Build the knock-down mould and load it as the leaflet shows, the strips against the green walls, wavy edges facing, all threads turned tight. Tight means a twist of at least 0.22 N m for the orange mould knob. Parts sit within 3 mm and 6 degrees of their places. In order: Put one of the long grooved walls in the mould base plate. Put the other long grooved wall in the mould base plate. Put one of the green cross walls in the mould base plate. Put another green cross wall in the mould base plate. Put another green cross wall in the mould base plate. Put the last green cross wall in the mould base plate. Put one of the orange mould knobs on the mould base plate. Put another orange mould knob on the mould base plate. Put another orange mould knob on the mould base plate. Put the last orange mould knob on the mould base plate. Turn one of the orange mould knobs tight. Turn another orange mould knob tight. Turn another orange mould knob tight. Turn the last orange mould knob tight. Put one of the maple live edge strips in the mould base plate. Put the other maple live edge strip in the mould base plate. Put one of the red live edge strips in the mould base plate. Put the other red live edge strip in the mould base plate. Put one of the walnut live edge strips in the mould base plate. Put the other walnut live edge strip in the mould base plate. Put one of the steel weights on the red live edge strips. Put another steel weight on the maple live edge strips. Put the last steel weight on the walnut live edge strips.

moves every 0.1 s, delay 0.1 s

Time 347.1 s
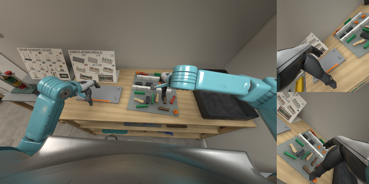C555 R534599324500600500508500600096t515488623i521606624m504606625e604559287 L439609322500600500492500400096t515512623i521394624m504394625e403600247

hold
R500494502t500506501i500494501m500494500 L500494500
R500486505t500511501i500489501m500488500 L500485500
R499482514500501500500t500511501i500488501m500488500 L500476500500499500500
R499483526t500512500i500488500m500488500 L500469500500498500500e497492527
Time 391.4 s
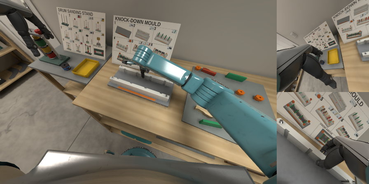C555 R512603357498600501540500592027t514525624i521567626m503568625e564566294 L418542332500600500517500402096t515512623i521394624m504394625e379543277

R500485500
R500482500
R500481500
R500487500
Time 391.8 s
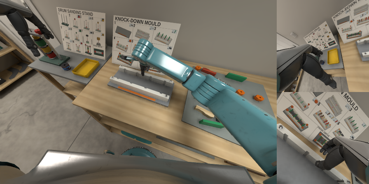C555 R512597357498600501540500592034t515522624i521571626m504572625e564564295 L418542332500600500517500402096t515512623i521394624m504394625e379543277

hold
hold
hold
Rt500499500i500502500m500499499
Rt500492502i499510502m500491494
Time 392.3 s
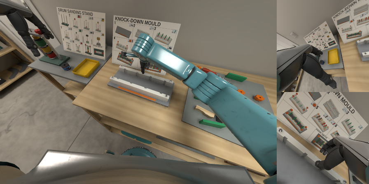C555 R512594357498600501540500592034t515522624i521571626m504571625e564562296 L418542332500600500517500402096t515512623i521394624m504394625e379543277

Rt500480501i497522501m501476477
Rt500471499i495528498m501476463
Rt500474497i495523496m503485463
Rm502495477
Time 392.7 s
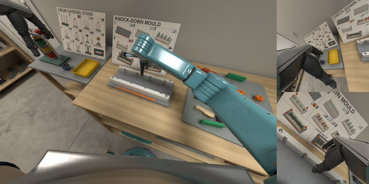C555 R512594357498600501540500592058t515499625i517597626m506546594e564562296 L418542332500600500517500402096t515512623i521394624m504394625e379543277

Rm500498490
Rm500499494
Rm500500495
hold
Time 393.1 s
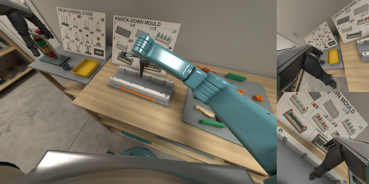C555 R512594357498600501540500592071t515488623i515605624m506543577e564562296 L418542332500600500517500402096t515512623i521394624m504394625e379543277

R505500500500499500500t500509502i500489502
R514500501500498500500t500515502i500484502
R525500501500497500500t500515501i500484501
R534500502500496499500t500510500i500489500e533500495
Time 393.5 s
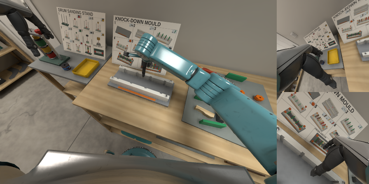C555 R516594357498600501538500592054t515499625i515592626m506544574e566563295 L418542332500600500517500402096t515512623i521394624m504394625e379543277

R541500502500494499500t500508499i500489500e540499492
R549500503500492500500t500510500i500488500e546500488
R556500503500490500500t500511500i500489500
R562500504500488500500t500511500i500488500
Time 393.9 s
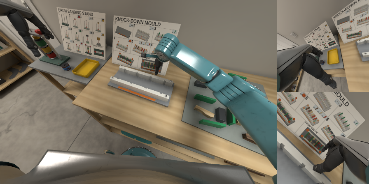C555 R534594358498600501529500596034t515511625i515578626m506544574e583563292 L418542332500600500517500402096t515512623i521394624m504394625e379543277

R565500504500487499500t500509500i500494500
R566500504500487499500t500509500i500494500
R566500504500487499500t500499499i500496499
R566500504500487500500t501504499i501491498m500500499e537488474
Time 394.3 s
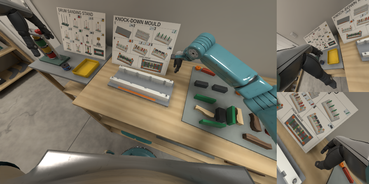C555 R562594360499600501510499599018t515522625i515569626m506543574e604562281 L418542332500600500517500402096t515512623i521394624m504394625e379543277

R564500504500488500500t500504500i500499500m499500500
R559499504500490499500t500504500
R551500503500492499500t499500500m500500501
R543500503500494500500t500504499i500496499m500500499
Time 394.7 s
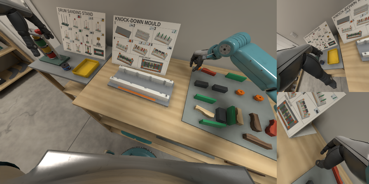C555 R588594361500600500494500600014t515525624i516566625m506543574e616558271 L418542332500600500517500402096t515512623i521394624m504394625e379543277

R535500502500495500500t500501500i500501500m501500500
R528500502500496499500t500502500i500498500
R519500501t500500501i500502501m500500501
hold
